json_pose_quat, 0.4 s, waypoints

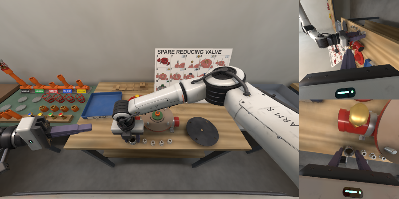R 345 91 29, 0 0 -100, 0 -100 0, 52. L 333 247 191, 35 -86 -37, -14 34 -93, 0. Base. Head 0 48. Camera 149 0 564, 67 0 -74, 0 -100 0
{"right": {"position": [0.345, 0.091, 0.029], "rotation": [0.000, 1.000, -0.001, -0.002], "gripper": 0.052}, "left": {"position": [0.333, 0.247, 0.191], "rotation": [0.107, -0.158, 0.813, -0.550], "gripper": 0.000}, "base": [0.000, 0.000, 0.000], "head": [0.001, 0.837]}

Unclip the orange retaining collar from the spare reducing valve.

{"right": {"position": [0.349, 0.085, 0.145], "rotation": [-0.001, 0.998, -0.067, 0.000]}, "left": {"position": [0.333, 0.245, 0.191], "rotation": [0.107, -0.157, 0.814, -0.550]}}
